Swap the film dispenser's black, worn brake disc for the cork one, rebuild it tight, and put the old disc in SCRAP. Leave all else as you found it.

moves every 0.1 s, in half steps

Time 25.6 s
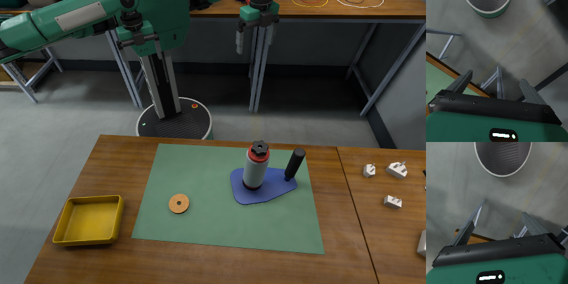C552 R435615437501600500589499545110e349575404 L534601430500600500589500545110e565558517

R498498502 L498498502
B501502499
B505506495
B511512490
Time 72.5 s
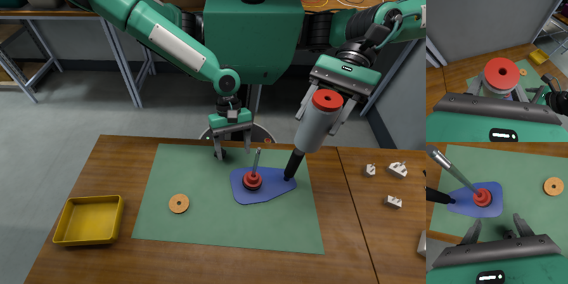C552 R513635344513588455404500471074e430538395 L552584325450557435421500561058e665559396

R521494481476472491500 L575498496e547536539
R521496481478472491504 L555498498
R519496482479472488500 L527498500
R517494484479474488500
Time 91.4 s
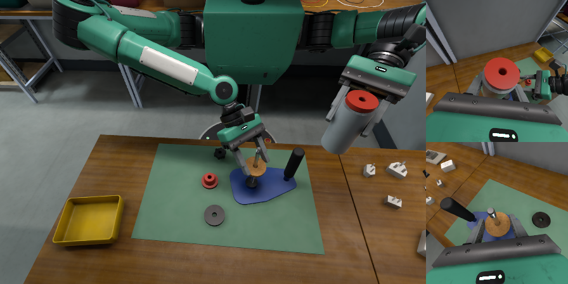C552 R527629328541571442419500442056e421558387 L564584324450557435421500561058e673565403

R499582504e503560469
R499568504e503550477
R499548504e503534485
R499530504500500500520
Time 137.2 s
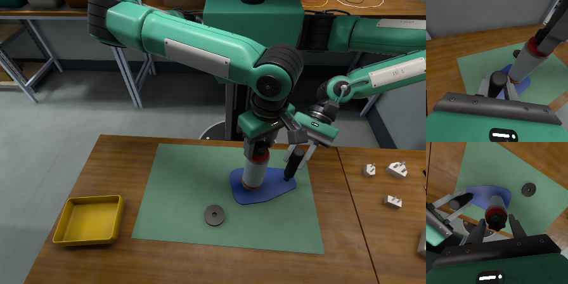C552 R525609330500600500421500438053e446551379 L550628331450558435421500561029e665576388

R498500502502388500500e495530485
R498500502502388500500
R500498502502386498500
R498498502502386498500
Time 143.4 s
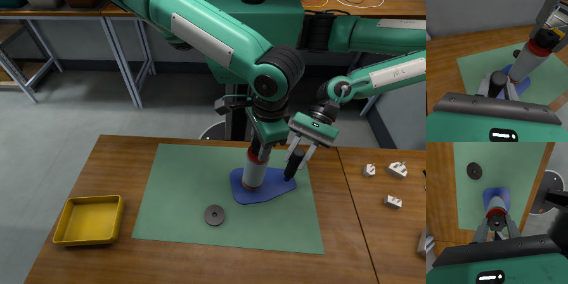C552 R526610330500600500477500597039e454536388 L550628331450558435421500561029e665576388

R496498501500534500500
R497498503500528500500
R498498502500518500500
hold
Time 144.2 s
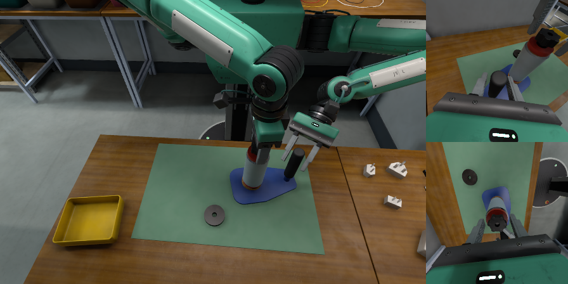C552 R525610330500600500495500600058e455534389 L550628331450558435421500562055e665576388

hold
hold
hold
R498484502 L504488509
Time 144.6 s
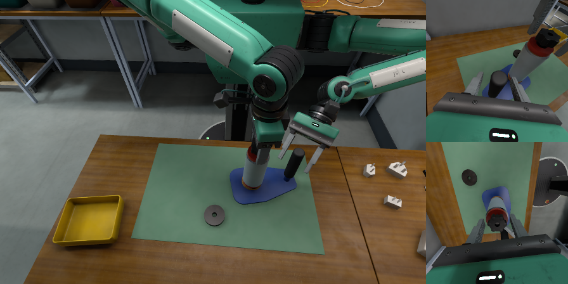C552 R525609330500600500495500600058e455534389 L550628331450558435421500561062e665576388

R498460502 L513470524
R492448502500494502503 L526448537500500500503
R483454496499486504500 L537432547
R473472489499476506500 L543424548500500500515
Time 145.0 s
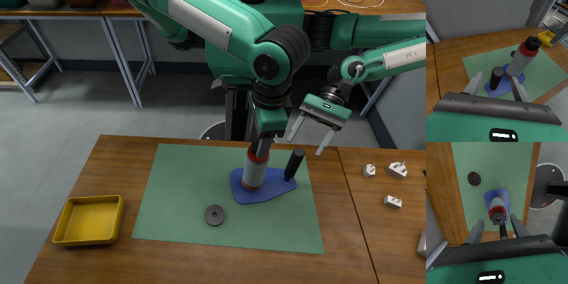C552 R523600329498600499488500599061e455532391 L557616339450557435421500561076e672573397

R466488485500470510500 L548424541e543484575
R461496482498466511506 L544432532500500500509
R459498482496464511500e493504497 L536446523
R459498482494464511500 L521466514
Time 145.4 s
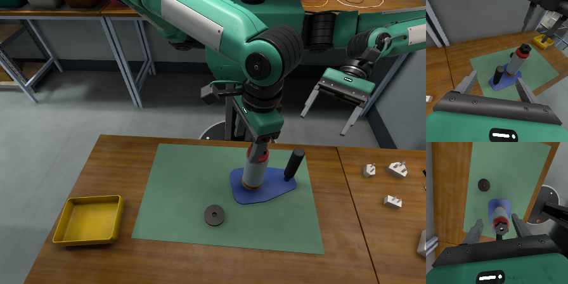C552 R515599325490599496464500593067e453534391 L566603345449557435421500561089e680571411

R461500482494466511500 L508484507
R463506481494466510505
R466510483494466510500
R468514484494466510503
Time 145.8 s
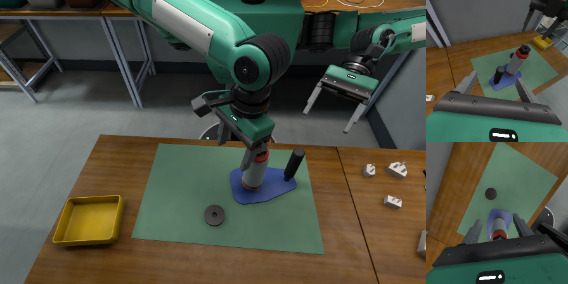C552 R508601320484598489441500581075e450534391 L566602345450557435421500561089e681572413

R470518486494466510500
R473526487491464508500
R475532487491464508500
R477540489491466508503
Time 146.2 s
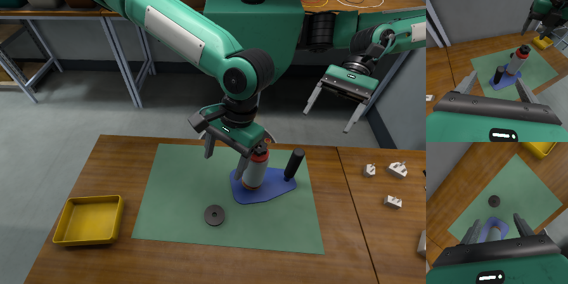C552 R503607317482596479422499563078e445536390 L566602345450557435421500561089e681572413

R481550490489466506500
R486556491489466504500
R488560492489466504500e482518492
R488564492491466504503
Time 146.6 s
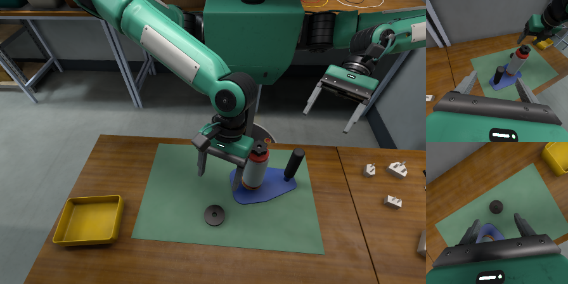C552 R500620314485593467409500541081e439540389 L566602345450557435421500561089e681572413

R489564494489464504500
R489564494488464503500
R490562494488466503500
R492554493490472502500e472540485
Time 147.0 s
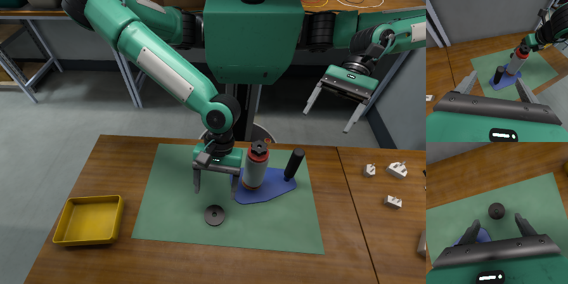C552 R498634312492590456401500516081e434546387 L566602345450557435421500561089e681572413

R493540495492478500500e475534489
R496524499496486499503e485520495
R497508503498494500500
hold
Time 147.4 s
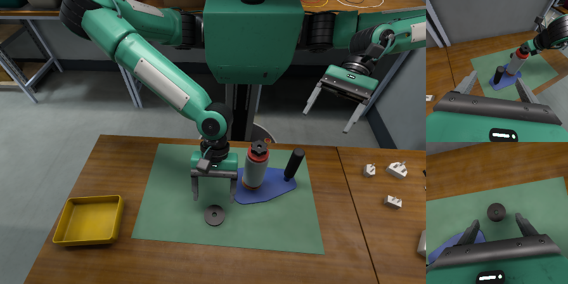C552 R498639312496588453400500508084e431550386 L566602345450557435421500561089e681572413

hold
hold
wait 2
R500514492e495528485
R500532480500500500497e492552473
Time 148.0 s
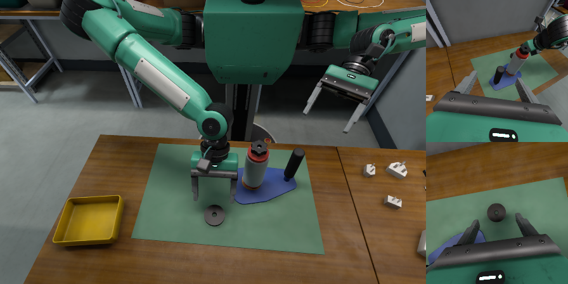C552 R498639312496588453400500508084e430552385 L566602345450557435421500561089e681572413

R498548472
R496548474500500500494
R498540482
R498528490
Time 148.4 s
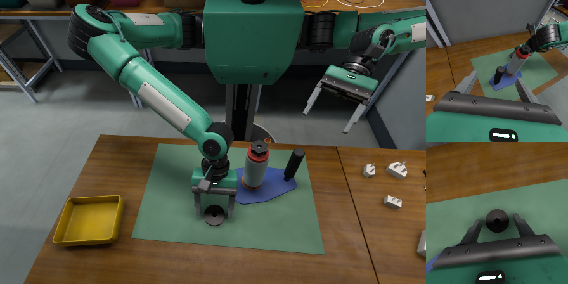C552 R497650305496589454400499508075e431561380 L566603345450557435421500561089e681572413

R499514496
R498504500
hold
R498498502500500498469
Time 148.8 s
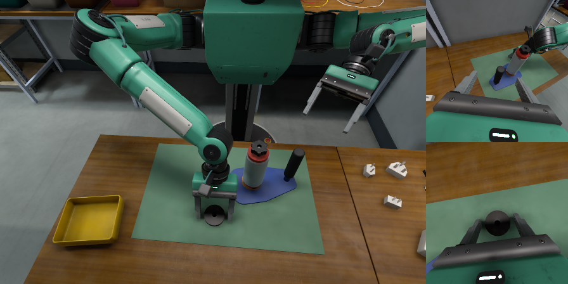C552 R497652305496589454400500508075e431562379 L566602345450557435421500561089e681572413

hold
hold
hold
hold
hold
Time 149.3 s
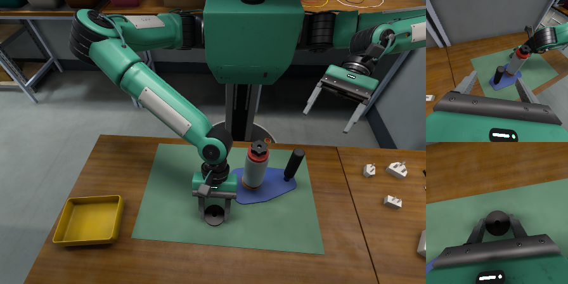C552 R498652305497589454400500508055e431562379 L566602345450557435421500561089e681572413

R498472502
R495446503
R482424504
R465420501e474468530
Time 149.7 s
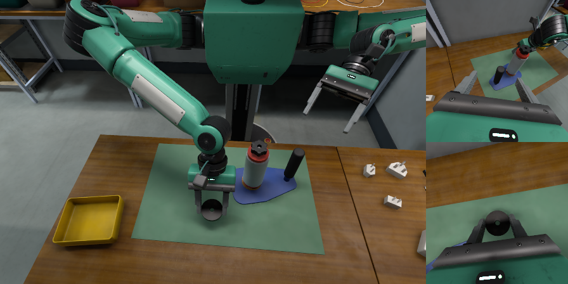C552 R495640305497588454400500508055e429558382 L566602345450557435421500561089e681572413

R434442500e457480536
R408470499e439498538
R394490500e431512539
R394498500e435516539
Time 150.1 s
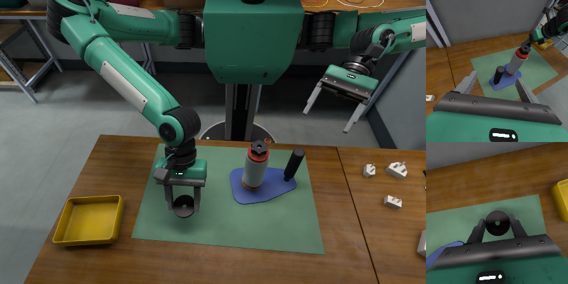C552 R476634304497589454400500508055e416556391 L566602345450557435421500561089e681572413

R396500500e430532537
R398496500e428544538
R396498500
R396500500
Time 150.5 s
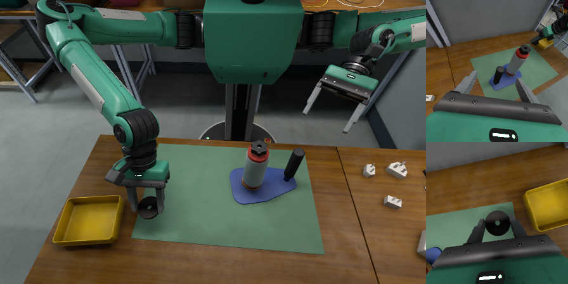C552 R453634303497589454400500508055e401563400 L566602345450557435421500561089e681572413

R396498500
R396498500
R396498500e463520539
R400498501e471516535
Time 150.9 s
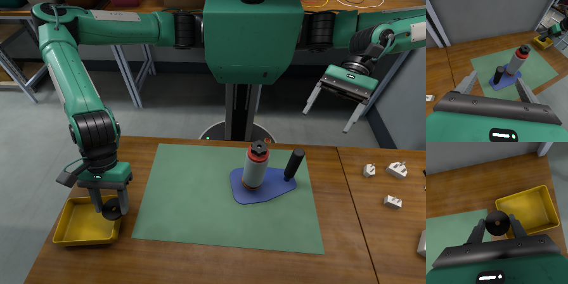C552 R431634303497589454400500508055e391568409 L566602345450557435421500561089e681572413

R404498500e474518530
R412502500e477520525
R439516501
R467528501
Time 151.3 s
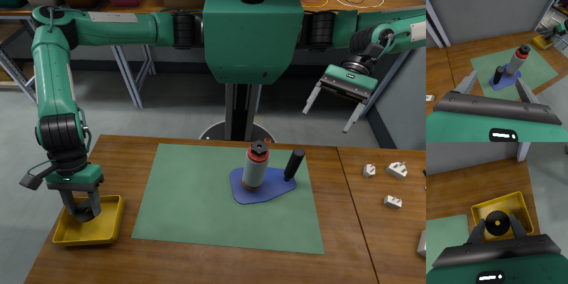C552 R415637303496589454400500508055e386572415 L566602345450557435421500561089e681572413

R490520500e495522497
Re497516497
hold
hold
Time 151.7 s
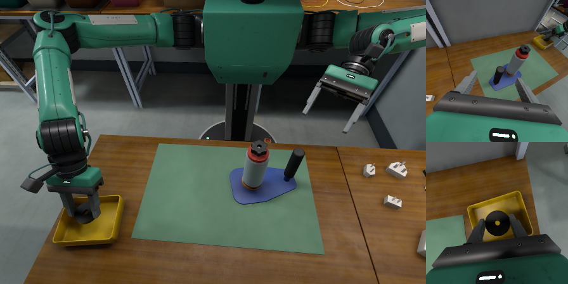C552 R414639303496589454400500508055e385575415 L566602345450557435421500561089e681572413

hold
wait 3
R502496502
R504496501
hold
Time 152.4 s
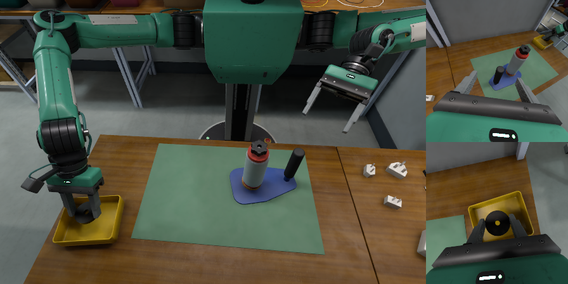C552 R414639303496589454400500508055e385575415 L566602345450557435421500561089e681572413

hold
hold
R498520502
R497540503
R495550503
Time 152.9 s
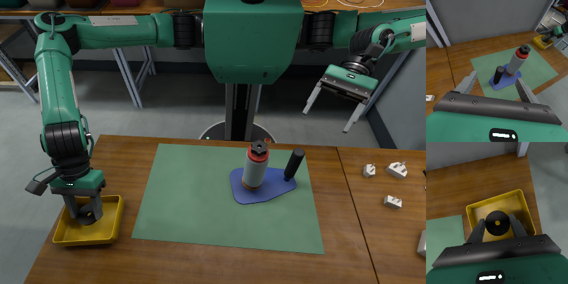C552 R414643303496589454400500508055e385577415 L566602345450557435421500561089e681572413

R495546503e502512491
R498536502
R500522502498500500518
R500510502
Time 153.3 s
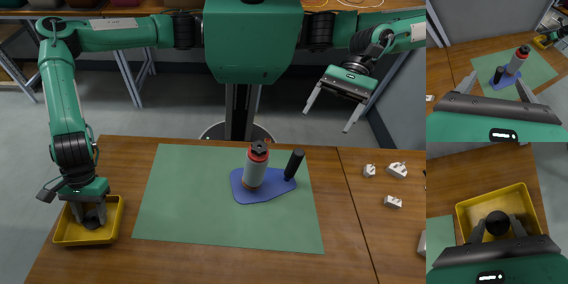C552 R413651303496588453400500508058e385579414 L566602345450557435421500561089e681572413

R500502502
R500498502
hold
hold
R500474502
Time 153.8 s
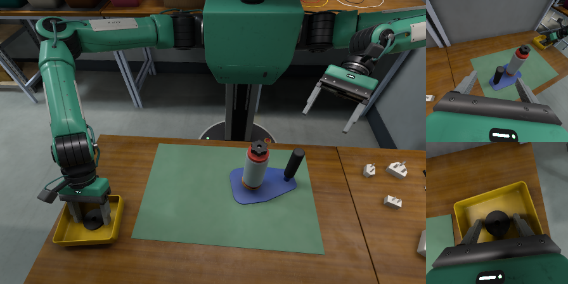C552 R413652303496588453400500508073e385579414 L566602345450557435421500561089e681572413

R500446502
R499422506
R495412515500498500507
R486412532e489474535
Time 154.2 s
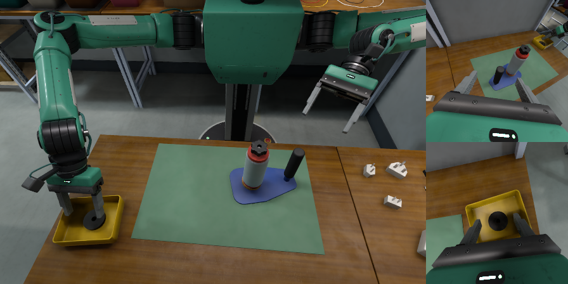C552 R413637304496588453400500508080e384576417 L566602345450557435421500561089e681572413

R478422550500500500507
R472434561
R471446566502500500503
R475458556
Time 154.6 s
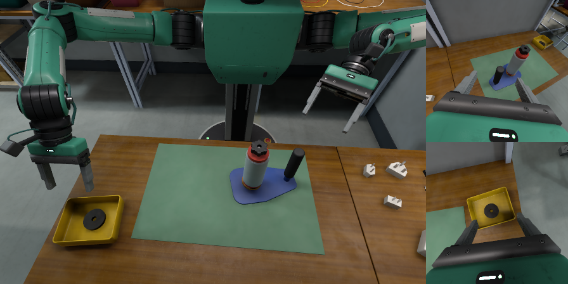C552 R407623316496588453400500508090e379574430 L566602345450557435421500561089e681572413

R482470541
R492484520500500500500
hold
R502498502
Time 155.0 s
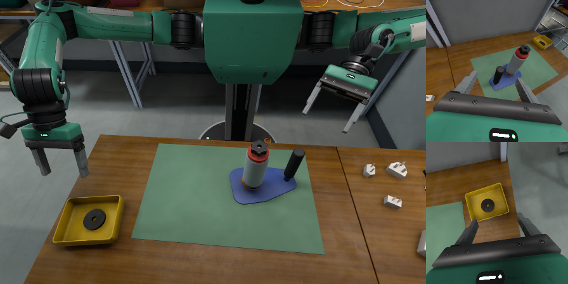C552 R405619321496588453400500508090e377575435 L566602345450557435421500561089e681572413

hold
hold
hold
hold
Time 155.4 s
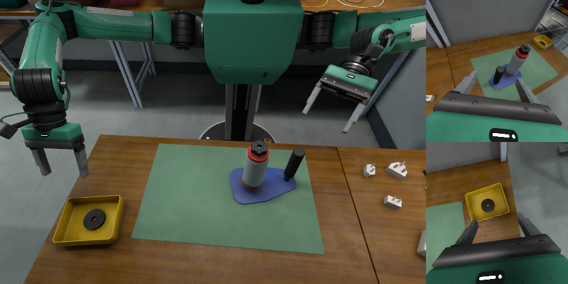C552 R405619321496588453400500508090e377575435 L566602345450557435421500561089e681572413

hold
hold
hold
hold
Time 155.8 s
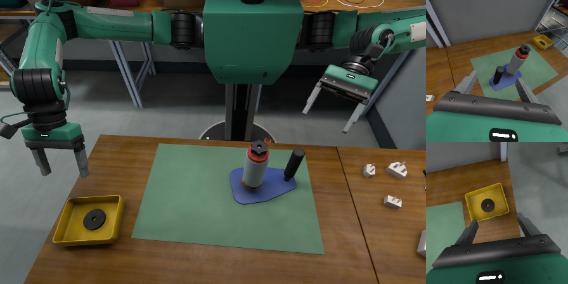C552 R405619321496588453400500508090e377575435 L566602345450557435421500561089e681572413

done
